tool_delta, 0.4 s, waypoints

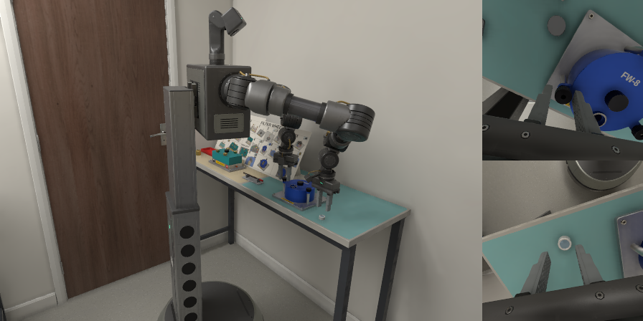R 349 577 1198, 0 100 -1, -53 1 85, 39. L 218 546 1445, 0 100 0, 80 0 -60, 32. Base. Camera 639, 0 30 95, 100 -1 0

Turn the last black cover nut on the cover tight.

R500500499 L501500499500500392500 B500500500
